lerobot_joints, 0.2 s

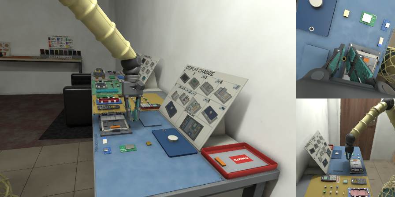R joints 144 -4 28 97 -32 -59 131, 724 0 61, 3 -26 -97, -100 -8 -1, 15. Torso joints 437. Base. Camera 613 -693 354, 23 93 -29, 97 -23 5
{"j1.pos": 144.4, "j2.pos": -4.2, "j3.pos": 28.4, "j4.pos": 97.1, "j5.pos": -31.9, "j6.pos": -59.2, "j7.pos": 131.1, "grip.pos": 13, "t1.pos": 436.9, "forward.pos": 0.0, "left.pos": 0.0, "turn_left.pos": 0.0}

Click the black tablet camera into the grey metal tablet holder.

{"j1.pos": 145.5, "j2.pos": -7.0, "j3.pos": 31.3, "j4.pos": 97.9, "j5.pos": -29.8, "j6.pos": -59.3, "j7.pos": 134.0, "grip.pos": 7, "t1.pos": 436.7, "forward.pos": 0.0, "left.pos": 0.0, "turn_left.pos": 0.0}
